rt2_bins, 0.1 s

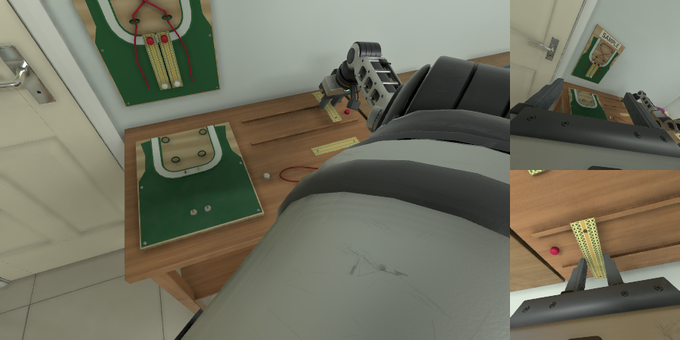R 307 -713 853, 32 -22 -92, 55 83 0, 30. L 399 93 1147, 55 -83 -7, -78 -54 32, 110. Base. Head -52 52. Camera 87 -59 1342, 38 -48 -79, -78 -62 0

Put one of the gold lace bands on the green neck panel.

0 130 145 129 128 128 128 197 128 128 128 128 128 128 0 128 128 128 128 128
